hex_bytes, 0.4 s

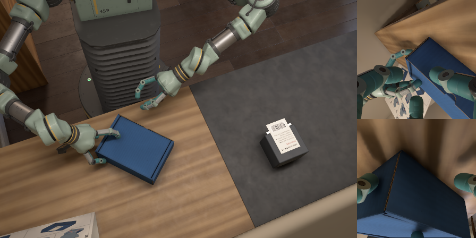R -179 1134 384, 54 83 11, 9 -19 98, 96, tips 0 -56 146, 49 28 147, -47 28 146. L -52 1083 525, -76 50 -41, 48 86 15, 37, tips 0 26 147, 22 -13 147, -23 -13 147. Base. Camera 2024, 6 92 39, 100 -6 0

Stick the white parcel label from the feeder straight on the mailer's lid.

74C81C5EE8008008005408008008008008008008008008007FA806805800800800BDD800800800800800800800800800800800800
